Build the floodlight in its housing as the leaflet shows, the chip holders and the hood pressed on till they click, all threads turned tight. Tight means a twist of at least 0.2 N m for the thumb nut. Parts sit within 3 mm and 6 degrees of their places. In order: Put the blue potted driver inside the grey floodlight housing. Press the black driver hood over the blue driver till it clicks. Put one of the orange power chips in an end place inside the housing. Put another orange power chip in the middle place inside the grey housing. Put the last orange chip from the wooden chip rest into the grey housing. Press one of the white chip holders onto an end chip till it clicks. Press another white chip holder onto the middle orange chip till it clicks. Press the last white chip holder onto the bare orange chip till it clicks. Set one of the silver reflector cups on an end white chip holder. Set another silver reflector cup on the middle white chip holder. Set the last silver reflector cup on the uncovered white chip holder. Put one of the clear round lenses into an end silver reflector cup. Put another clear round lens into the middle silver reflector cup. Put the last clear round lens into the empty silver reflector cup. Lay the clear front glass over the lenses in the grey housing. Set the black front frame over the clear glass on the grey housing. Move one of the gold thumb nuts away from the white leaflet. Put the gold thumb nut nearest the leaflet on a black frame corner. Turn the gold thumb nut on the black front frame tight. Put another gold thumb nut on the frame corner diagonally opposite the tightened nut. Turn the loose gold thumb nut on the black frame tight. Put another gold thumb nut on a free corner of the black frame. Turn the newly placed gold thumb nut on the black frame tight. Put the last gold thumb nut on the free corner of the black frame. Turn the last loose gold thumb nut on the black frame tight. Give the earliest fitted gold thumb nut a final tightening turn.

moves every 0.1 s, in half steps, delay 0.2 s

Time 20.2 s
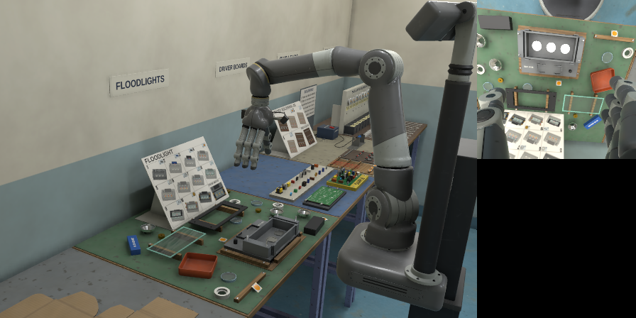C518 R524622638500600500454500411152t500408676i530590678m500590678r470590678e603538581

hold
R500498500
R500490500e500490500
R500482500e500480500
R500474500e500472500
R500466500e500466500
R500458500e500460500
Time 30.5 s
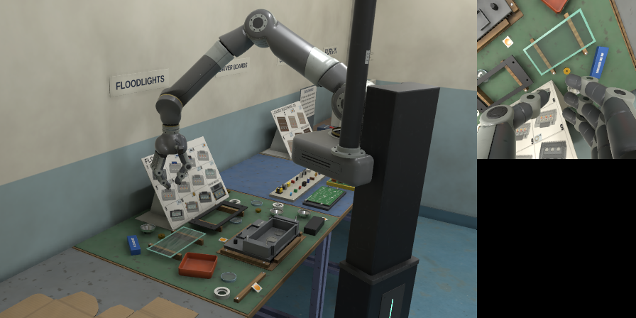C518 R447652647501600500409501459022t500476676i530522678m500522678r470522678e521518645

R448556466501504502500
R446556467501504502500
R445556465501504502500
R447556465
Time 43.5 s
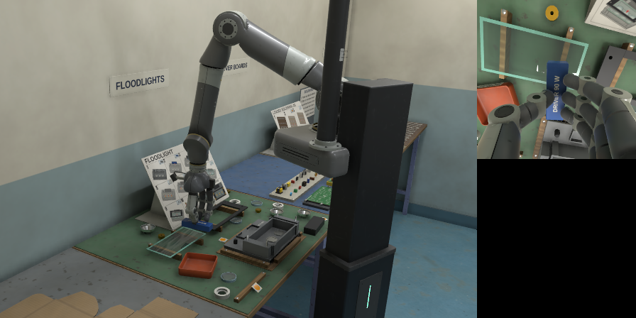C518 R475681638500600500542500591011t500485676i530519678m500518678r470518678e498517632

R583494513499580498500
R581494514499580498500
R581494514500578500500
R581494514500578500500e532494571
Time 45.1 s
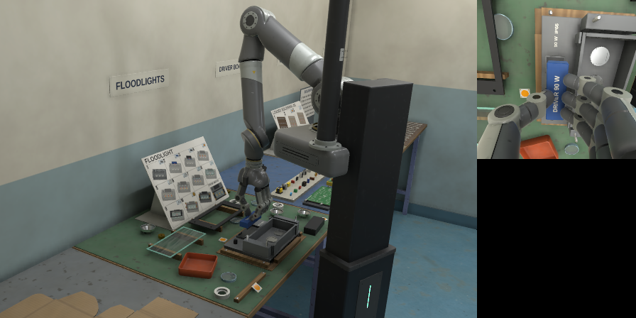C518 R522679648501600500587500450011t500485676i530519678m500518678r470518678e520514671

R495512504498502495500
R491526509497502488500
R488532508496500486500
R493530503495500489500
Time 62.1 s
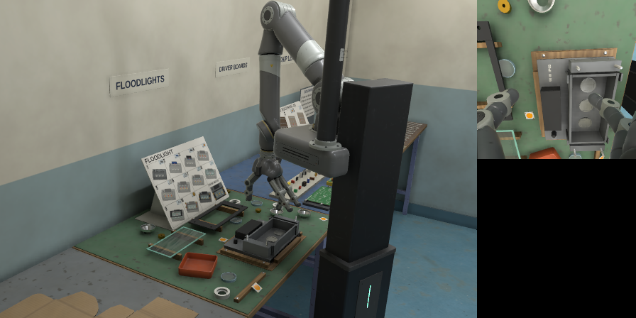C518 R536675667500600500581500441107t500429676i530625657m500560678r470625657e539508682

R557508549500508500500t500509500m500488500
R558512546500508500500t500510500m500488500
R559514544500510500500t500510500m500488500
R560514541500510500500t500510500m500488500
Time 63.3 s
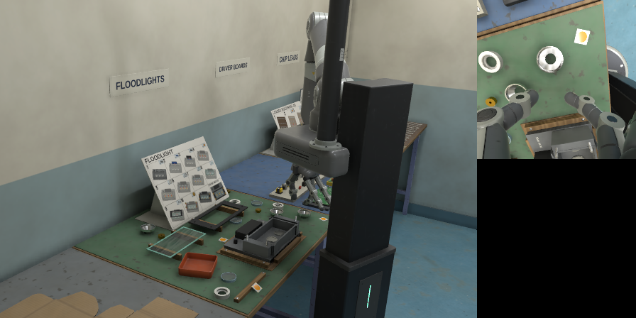C518 R576684695499600501567501426038t500461676i530625657m500523678r470625657e581516699

R570520515500508500500t500502499i500499501m500495498r500499500
R560516511502508499500t500503500i500499500m500499500r500499500
R549510507502508499500t500502499m500497499
R534506502t500508498i500497502m500492497r500497503
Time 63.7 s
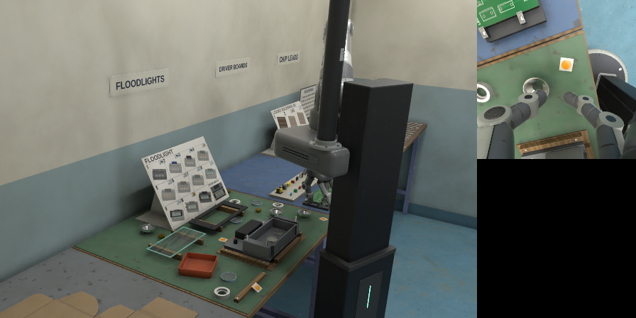C518 R592688699498600501562502422024t500473676i530625657m500521678r470624657e597520700

R521504502500502500500t500501500i500501499m500501500r500501499
R510502502500502500500t500504499i500499502m500495498r500498502
Rt500500501i500502499m500506502r500502498
hold
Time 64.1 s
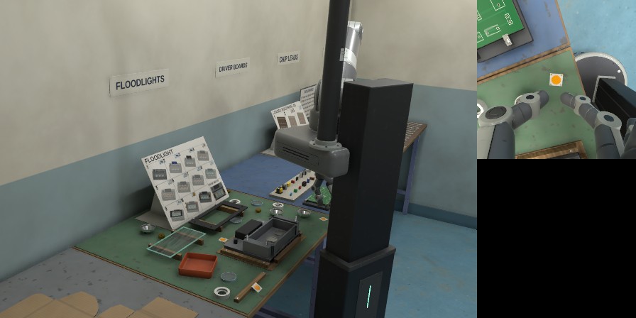C518 R600690700498600502559502419015t500477675i530623658m500515676r470622659e605522699

Ri500501499
hold
hold
R502514499i500502498
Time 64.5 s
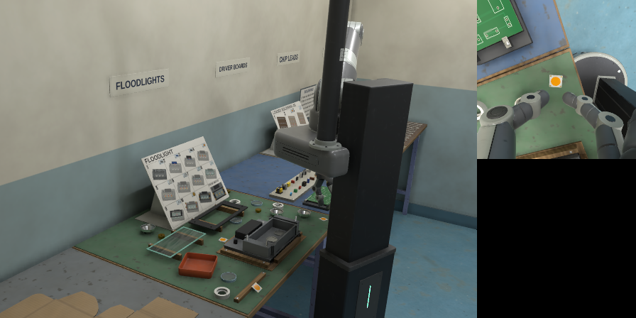C518 R600690700498600502559502419020t500477676i530625657m500520678r470624657e605522699

R503530501500502500500
R503540501
R503540503
R503536501e496536515
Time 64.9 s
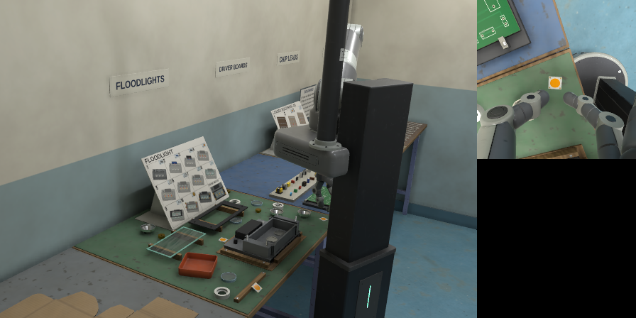C518 R600693700499600502558502419021t500476676i530622659m500521678r470624657e606525700

R500528500e492528512
R497522499e501522508
R500514500
R502508499
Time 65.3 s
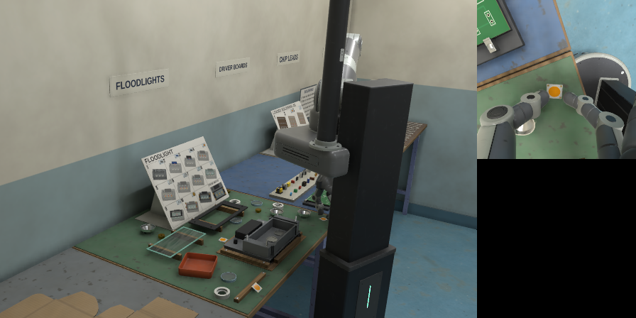C518 R601701700498600502558502419021t500476676i530623659m500521678r470624657e606533704

hold
Rt500504500i500502498m500498501
Rm500497501
Rt500505500
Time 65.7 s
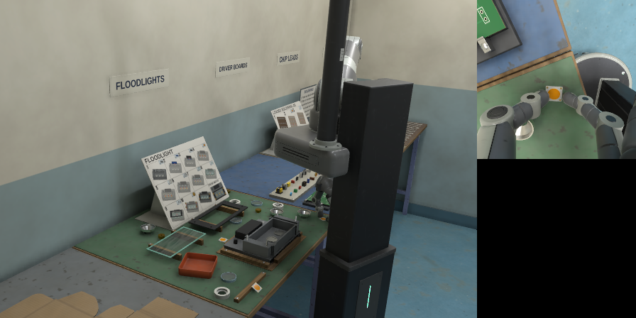C518 R601703700499600502558502418020t500476676i530623659m500520677r470624657e607535704

Rt500505500m500496500
Rt500504500m500495500
Rt500504500
Rt500504500m500496500
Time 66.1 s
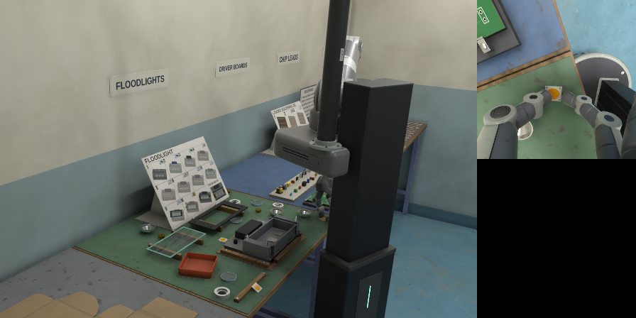C518 R601703700499600502558502418014t500481676i530622660m500518678r470624657e607535704

Rt500504500m500496500
Rt500505500m500496500
Rm500496500
Rt500502499m500497499r500500501
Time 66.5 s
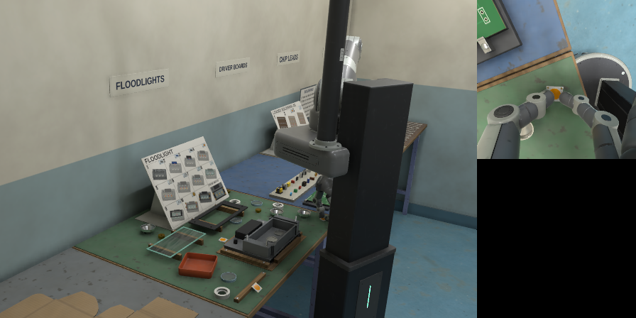C518 R601703700499600502558502418006t500485676i530622660m500514678r470624657e607535704

Rt500505497i500499500m500491496r500496504
Rt500509495i500495504m500486493r500493506
Ri500492506r500493506
Ri500494505r500492506
Ri500496503r500492506
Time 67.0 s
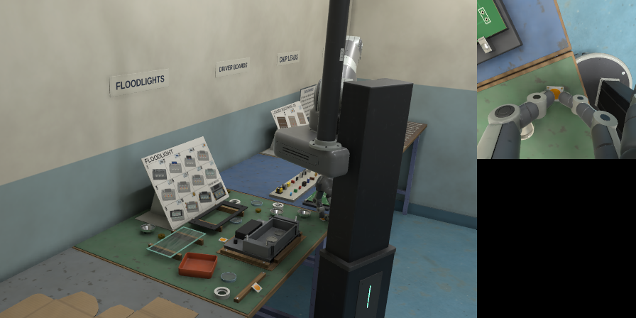C518 R601703700498600502558503418005t500485676i530618663m500513678r470622660e607535704

Ri500498501r500492506
Ri500498501r500492505
Rr500492505
R500500500i500496503r500492505
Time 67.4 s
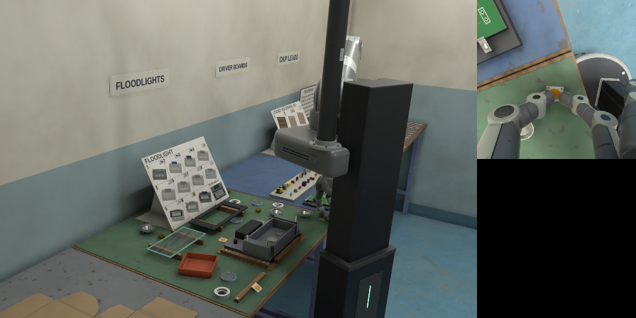C518 R601703700498600502558503418005t500485676i530610669m500513678r470612667e607535704

R500488500i500495503r500492505
R497476499r500493504
R485466491500498500500i500501499
R468462483499494498500
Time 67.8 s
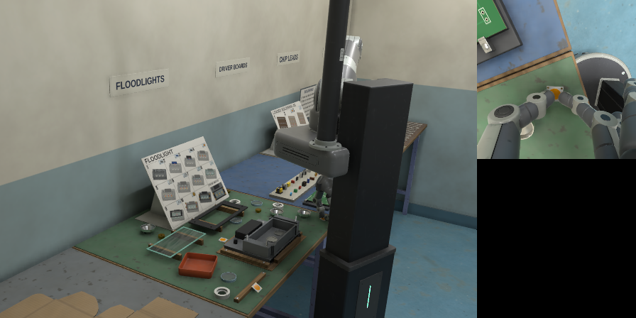C518 R601702700499600502558502418005t500485676i530607671m500513678r470603673e607534704

R449458475499490498500
R432452465500488500500r500498501
R421450456498484501500
R415450452497482499500
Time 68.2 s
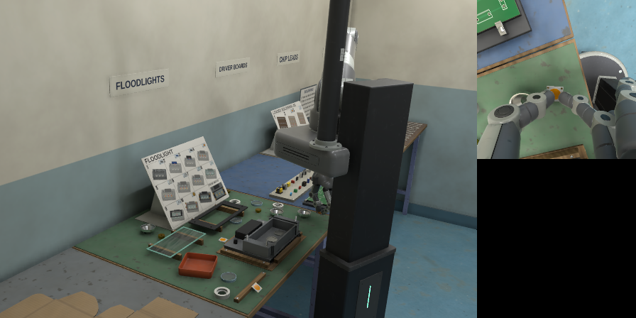C518 R595694697499600502561502421005t500485676i530603674m500513678r470599675e600526702

R408454451499482498500
R405458450500482500500e398462478
R406464448498482501500e396466472
R404470447497482499500e396472468
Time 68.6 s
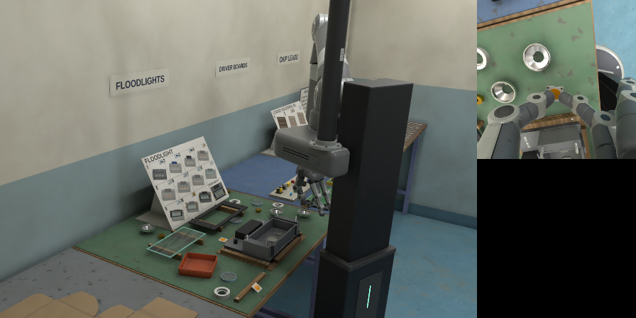C518 R576683687499600501571501430005t500485676i530603673m500513678r470597676e582516699

R401478446497482499500e394482464
R402488447500482500500e392490460
R417500456500484500500
R435508463498488501500
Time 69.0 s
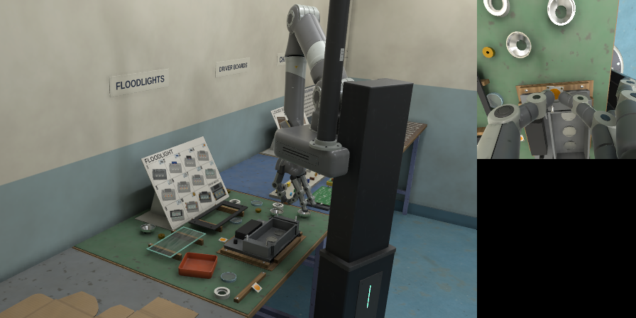C518 R555676675500600500580500440005t500485676i530603673m500513678r470597676e558510692

R456512476498492501500
R472512486500494500500
R486506493500496500500
R495502498
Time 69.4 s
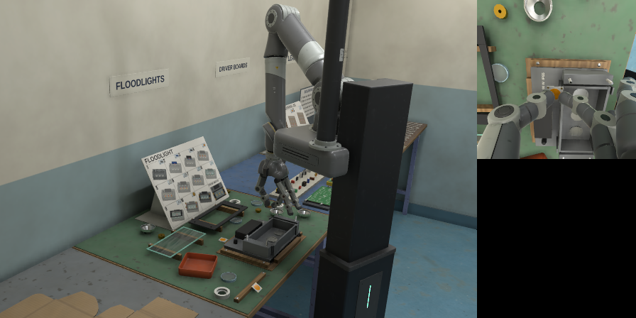C518 R540677667500600500585500448005t500485676i530603673m500513678r470597676e541511686

hold
hold
B499500500
B490500500
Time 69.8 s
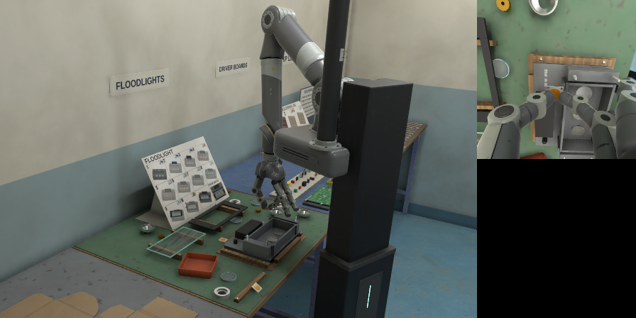C518 R538678666500600500586500449005t500485676i530603673m500513678r470597676e539512685

B476500500
B463500500
B458500500
B463500500
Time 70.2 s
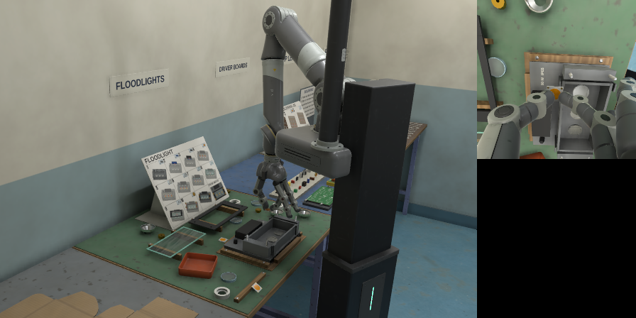C518 R540678663501600500586499449005t500485676i530603673m500513678r470597676e542512681

B477500500
hold
hold
hold
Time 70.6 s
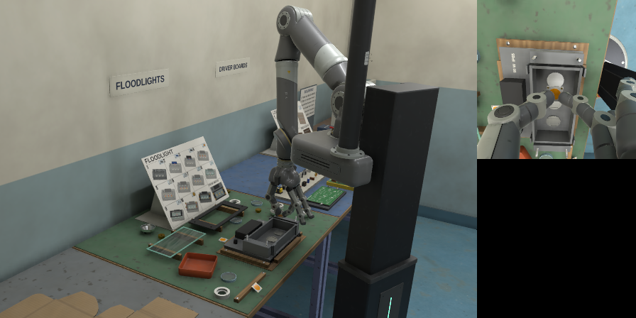C518 R550678649500600500586500449005t500485676i530603673m500513678r470597676e551512669

hold
hold
hold
hold
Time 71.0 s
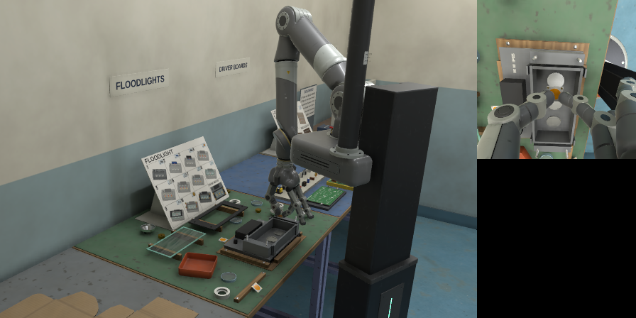C518 R550678650500600500586500449005t500485676i530603673m500513678r470597676e551512669

R498518501498500496500
R498536501497500493500
R496542502496500491500
R496540502494500492500
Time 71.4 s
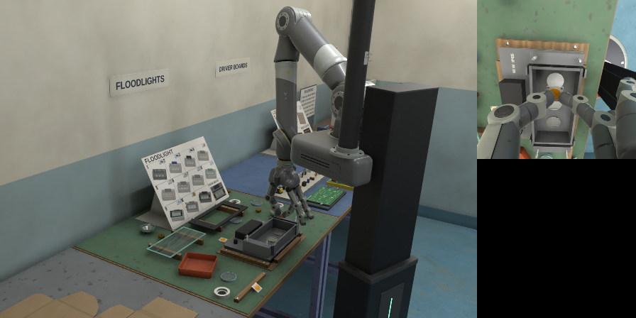C518 R550680650501600500586499449005t500485676i530603673m500513678r470597676e549513669

R498540501493500490500
R496540502495500489500
R496532502
R498520501
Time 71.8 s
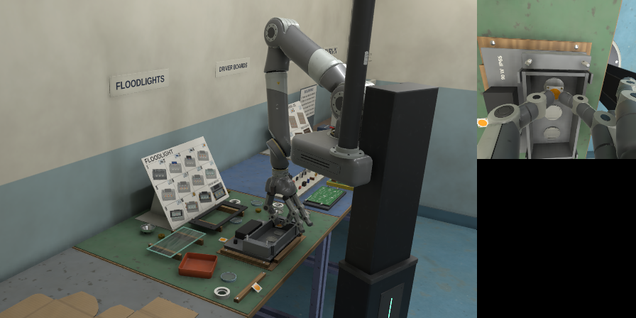C518 R549689650508600495586491449005t500485676i530603673m500513678r470597676e539522669

R502508499
hold
hold
hold
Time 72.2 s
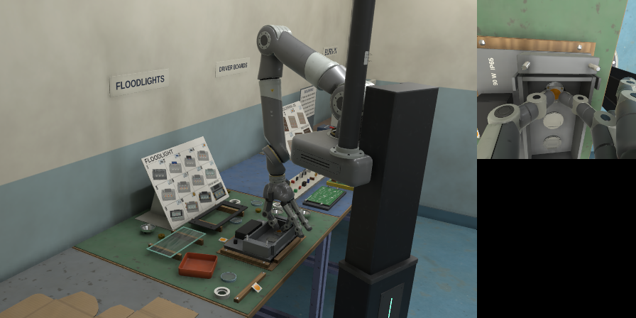C518 R549694650511599494586488450005t500485676i530603673m500513678r470597676e535527668

hold
Ri500504498m500486494r500499500
Rt500508497i500507495m500488495r500504498
Rt500503499i500508494m500494498r500515491
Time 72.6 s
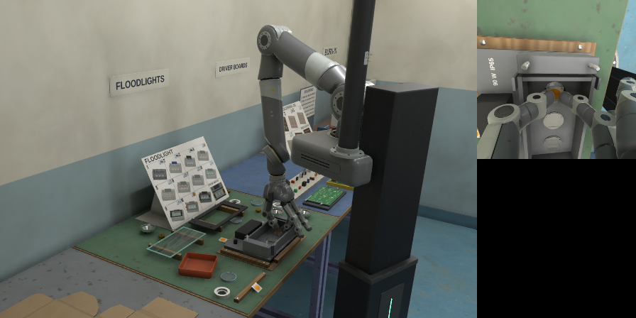C518 R549694650511599495586488450005t500485676i530603673m500513678r470597676e535527668

R500494500t500499500i500512491m500501500r500517490
R500484500t500497500i500512491m500502500r500522485
R502468499i500514489
R502456499m500503500r500511491
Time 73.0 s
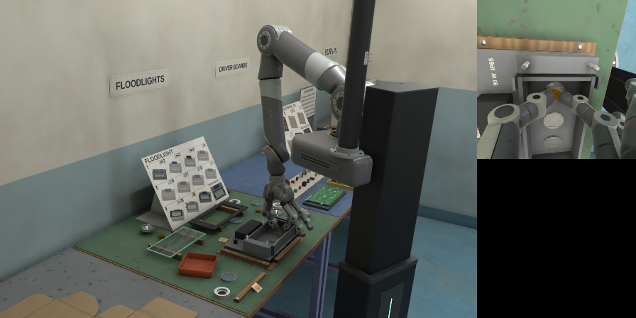C518 R549693650511599495586488450005t500485676i530611668m500513678r470608670e535527668

R489454500500492500500t500493500m500507500
R472462501501482502500t500494500m500506500
R449470503502468504500r500503497
R431478502500454504500
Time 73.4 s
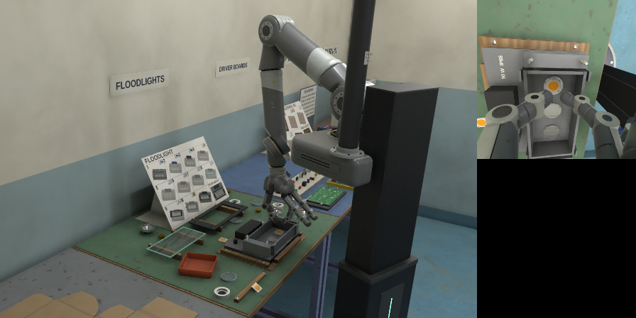C518 R548685650511599495587488452012t500482676i530624658m500517678r470623659e535518662

R424484501500444504500
R421490500500436504500
R419494501501430506500
R419498499501430506500
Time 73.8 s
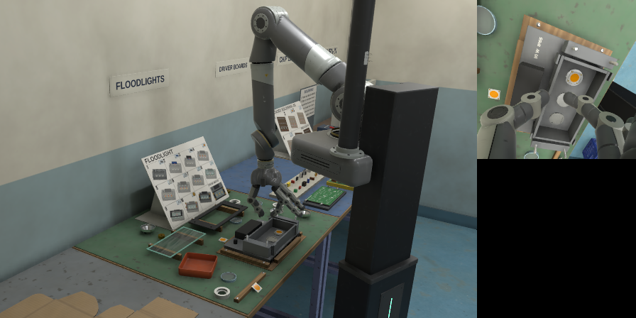C518 R534679651508600498598491482021t500477676i530624657m500521678r470622659e528512648

R420504498500432504500
R422508498498432505500
R423516495498430505500
R426524496495432504500
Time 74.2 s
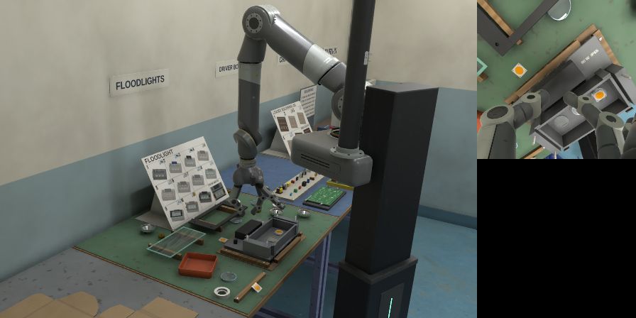C518 R517679651505600502594495535021t500477676i530624657m500521678r470622659e521512638

R440530494495438504500
R461536491495448504500
R483534492495460504500
R496524495495472504500
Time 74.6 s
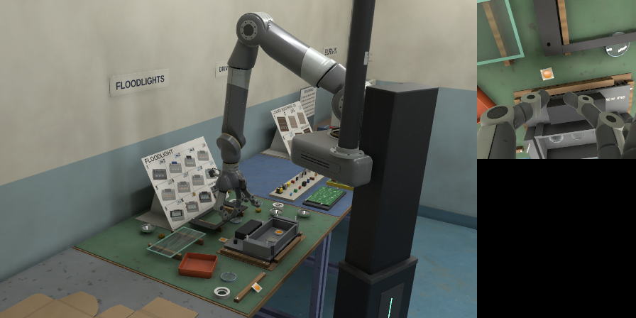C518 R501684649501600500564499577021t500477676i530624657m500521678r470622659e517518638

R501514497497484503500
hold
hold
hold
